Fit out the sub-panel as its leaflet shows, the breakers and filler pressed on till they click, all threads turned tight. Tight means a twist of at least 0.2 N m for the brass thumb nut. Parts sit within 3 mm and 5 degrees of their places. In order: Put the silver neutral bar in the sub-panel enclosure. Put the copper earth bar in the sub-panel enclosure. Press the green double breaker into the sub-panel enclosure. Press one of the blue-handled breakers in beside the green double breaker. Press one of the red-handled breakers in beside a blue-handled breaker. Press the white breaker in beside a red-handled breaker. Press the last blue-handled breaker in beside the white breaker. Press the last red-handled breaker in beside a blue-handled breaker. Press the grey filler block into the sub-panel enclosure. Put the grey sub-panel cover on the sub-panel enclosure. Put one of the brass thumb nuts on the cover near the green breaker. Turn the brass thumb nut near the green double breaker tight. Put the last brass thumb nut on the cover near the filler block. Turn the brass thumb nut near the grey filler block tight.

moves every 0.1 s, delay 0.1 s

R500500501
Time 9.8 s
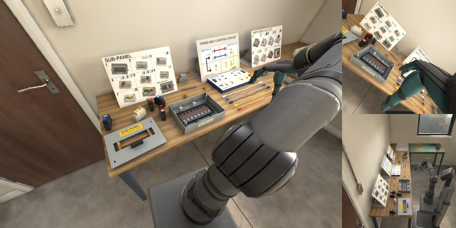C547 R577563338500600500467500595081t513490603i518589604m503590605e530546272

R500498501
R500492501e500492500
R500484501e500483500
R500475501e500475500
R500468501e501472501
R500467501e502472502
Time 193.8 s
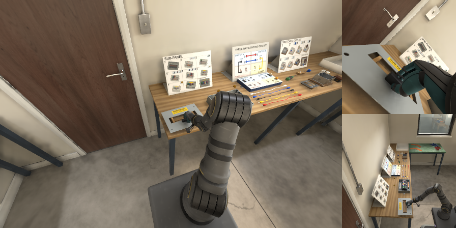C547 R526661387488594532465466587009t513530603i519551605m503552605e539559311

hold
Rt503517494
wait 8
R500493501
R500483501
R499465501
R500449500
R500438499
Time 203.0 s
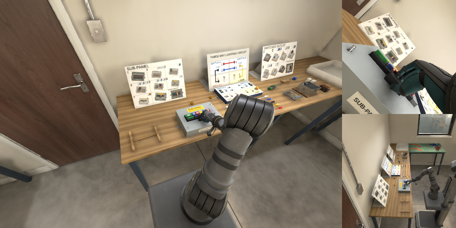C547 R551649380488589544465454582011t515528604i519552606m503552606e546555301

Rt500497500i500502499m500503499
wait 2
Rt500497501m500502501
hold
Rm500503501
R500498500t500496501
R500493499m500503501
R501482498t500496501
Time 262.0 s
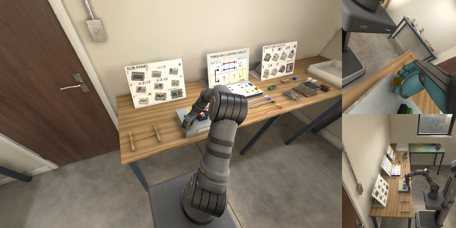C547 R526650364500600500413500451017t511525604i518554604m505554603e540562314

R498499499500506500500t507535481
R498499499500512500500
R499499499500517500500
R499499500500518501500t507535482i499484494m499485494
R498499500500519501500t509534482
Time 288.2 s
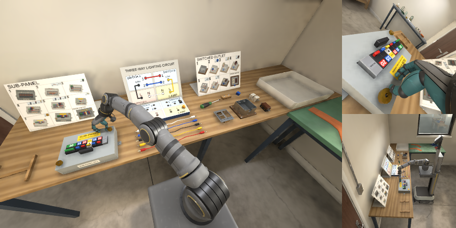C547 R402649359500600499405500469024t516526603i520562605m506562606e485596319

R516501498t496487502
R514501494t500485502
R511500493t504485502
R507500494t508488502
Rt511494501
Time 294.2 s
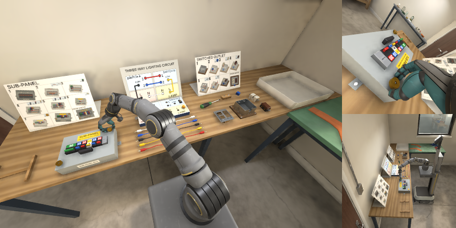C547 R409650359500600500405500469034t511516604i520562605m506562606e492586321

hold
hold
Rt500503500i500497500m500496500
Rt500508500i500491500m500491500
Rt500511500i500492500m500494500
Rt500504500m500494500
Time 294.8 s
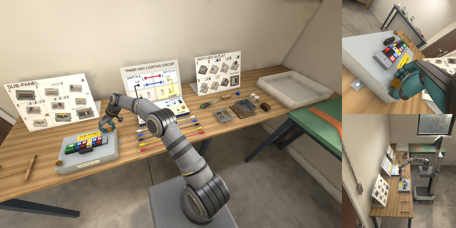C547 R410650359500600499405500469028t512519604i520559606m506559606e492586321

Rt501503499m500498499
Rt502518494i498491497m499490496
Rt504533485i497484494m499484492
Rt505539479i497481492m499481490
hold
Rt505539479i497479491m498480490
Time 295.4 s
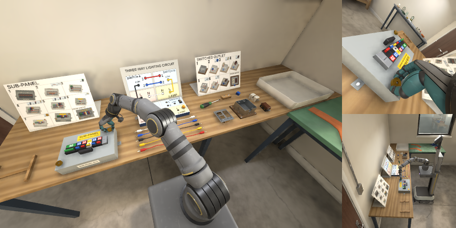C547 R410650359500600499405500469017t513524604i519553605m507554605e492586321

Rt505538480i497481492
Rt505535482i499483493m496482491
Rt504532485i501485494m498485493
Rt503529487i501487495m498486494
R500499501500501501500t501523492i499492498m497489496
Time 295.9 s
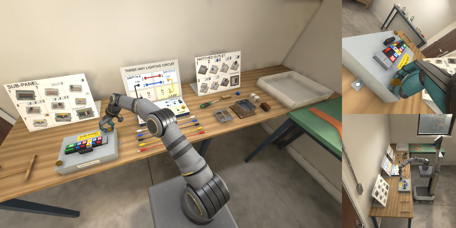C547 R410650358500600499405500469016t514523604i520551605m506553605e492586321

R500499501500509501500t500519493i499494498m499491496
R500499501500517500500m500490496
R500499501501524500500t501520493i499493498
R500499502501527500500t501522492m499489495
R500499502501528500500t502526490i499491497m499487494
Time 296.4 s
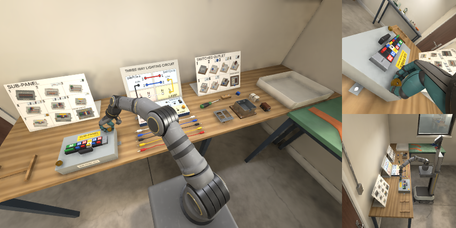C547 R410650358500600499402500482017t513523604i520551605m506554605e494581319

R500499502500528500500t503527490
R500499502500528500500
R500499502500528501500
R500499501500529500500t505525490
R501499502501529500500
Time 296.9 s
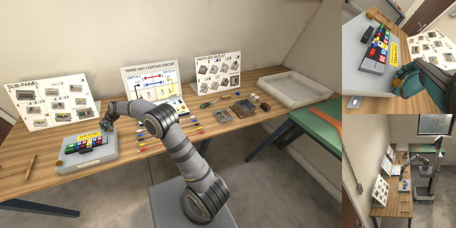C547 R410650359500600499403500524016t510523604i521550605m505554605e493573312

R501499502501529500500t506523492i497493498m499487495
R501499502501528500500t507523492
R501499502500528500500t508522492
R501499502500527500500i498493497m500488494
R501499502500523500500t509521493m500488495
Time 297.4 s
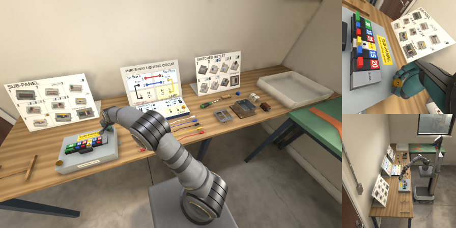C547 R410650359500600500418500557016t508524604i520551605m504554606e487569301

R501499502501517500500t509520493
R502499502501513500500t510521493
R502499502500511500500t510523492m500487494
R502499502500510500500i498492497
R502499502500510500500t511523491
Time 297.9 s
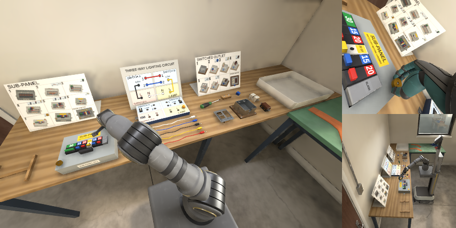C547 R410650359500600500435500576016t508524604i521551605m504555605e482570292

R501499502500510500500t511524491i497490496
R500499501500510500500e489508486
R500499500500510500500t511526490i497488496m500488495
R500499500500509500500m500488495
R500499500500509500500
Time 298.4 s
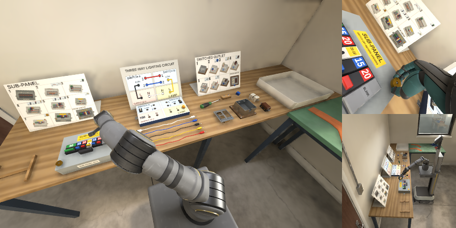C547 R410650359500600500444500583016t508524604i520552605m505553605e478572288

R500499500500511500500t513526490
R500499500500516500500
R500499500500520500500t514524491i497489496
R501499500500498500500
hold
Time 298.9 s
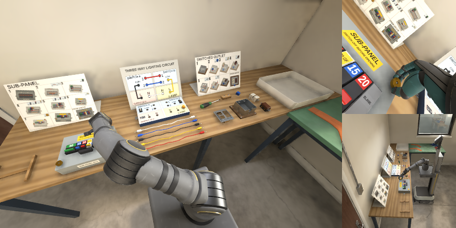C547 R410650359500600500462500592017t507524604i520552605m506553605e474576283

hold
Rt515525491
hold
Rt511519494i498491497m499491496
Rt504507499i499497499m500497499
Rt500499500i500501500m500501500
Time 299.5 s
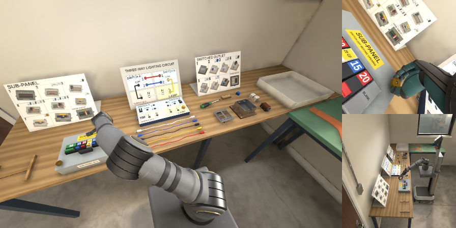C547 R410650359500600500453500588017t509523604i520553605m505553605e476574284

Rt500499500i500501500m500501500
Rt501498500i500502500m500502500
Rt501498500i500502500m500502500
Rt502495500i500506500m500505500
R501500501t503494500i500507500m500507500
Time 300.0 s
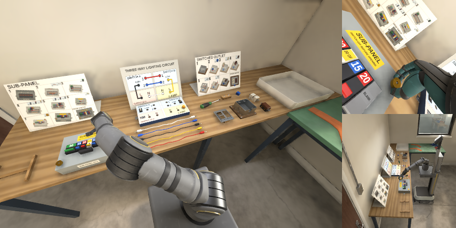C547 R410650359500600500453500588023t509520604i520555605m505556605e476574284

Rt503496500
Rm500503500
hold
Rt501500500
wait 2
R501491500t500495500i500505500m500505500
R501481500
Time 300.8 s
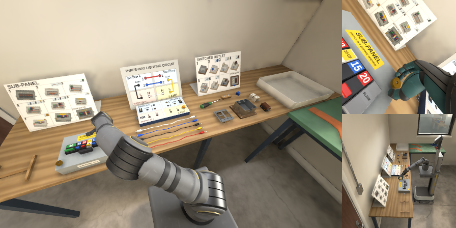C547 R410650359500600500453500588034t512516604i520562605m505563605e476574284

R501464500
R502450497i500502500
R505441489
R508441479
R510450475
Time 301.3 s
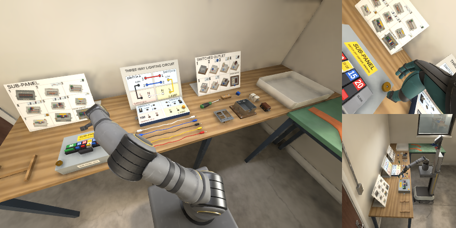C547 R411636358499600500453500588044t512511604i520567605m505567605e480569283

R509463476
R506478484
R504489492
R502496498
hold
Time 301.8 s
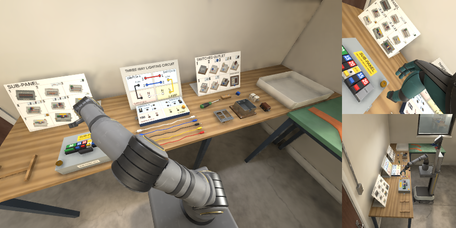C547 R413621350499600500453499588044t512511604i520567605m505568605e486561276

hold
hold
hold
hold
hold
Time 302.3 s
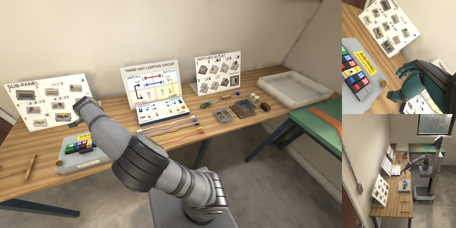C547 R413621350500600500453500588044t512511604i520567605m505568605e486561276

hold
hold
hold
hold
hold
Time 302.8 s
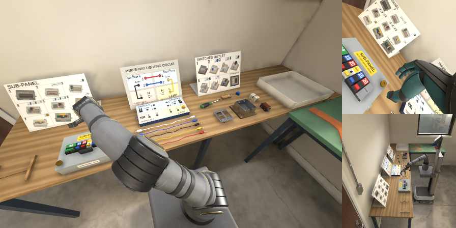C547 R413621350500600500453500588044t512511604i520567605m505568605e486561276

done
